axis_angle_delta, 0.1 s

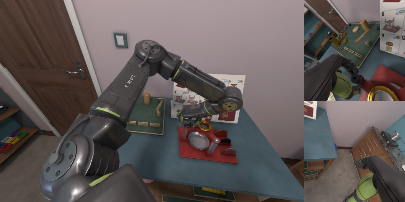R 423 -296 251, 0 0 -100, 100 0 0, 96, tips 15 -12 123, 21 106 124, 4 106 125, -13 107 122, -28 104 102. L 443 242 153, 0 0 -100, 30 -95 0, 30, tips 15 -24 124, 24 -69 125, 6 -69 125, -10 -41 65, -21 -39 59. Base. Head 51 38. Camera 77 66 574, 50 61 -62, 77 -63 0

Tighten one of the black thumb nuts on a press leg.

right position: 0.0 0.0 0.0
left position: 0.0 0.0 0.0; gripper: 2.2; thumb: 0.0 -0.5 0.0; index: -0.1 0.6 0.0; middle: 0.0 0.5 0.0; ring: 0.0 0.0 0.0; little: 0.0 0.0 0.0
base: 0.0 0.0 0.0
